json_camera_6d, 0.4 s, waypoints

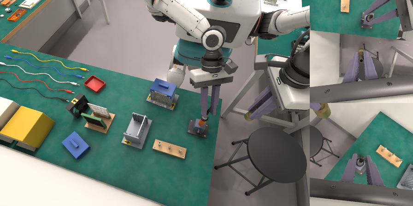R 197 33 620, 10 85 51, -98 18 -10, 24. L 298 27 502, 0 50 87, 5 -87 50, 13. Base. Camera 735, 0 -50 -87
{"right": {"position": [0.197, 0.033, 0.620], "rotation": [0.178, 0.489, -0.854, -0.979, 0.176, -0.103], "gripper": 0.024}, "left": {"position": [0.298, 0.027, 0.502], "rotation": [-0.998, -0.046, 0.029, 0.055, -0.867, 0.496], "gripper": 0.013}, "base": [0.000, 0.000, 0.000]}

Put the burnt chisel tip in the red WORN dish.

{"right": {"position": [0.197, 0.033, 0.619], "rotation": [0.178, 0.488, -0.854, -0.979, 0.177, -0.103], "gripper": 0.000}, "left": {"position": [0.298, 0.027, 0.502], "rotation": [-0.998, -0.048, 0.030, 0.057, -0.867, 0.496], "gripper": 0.000}, "base": [0.000, 0.000, 0.000]}
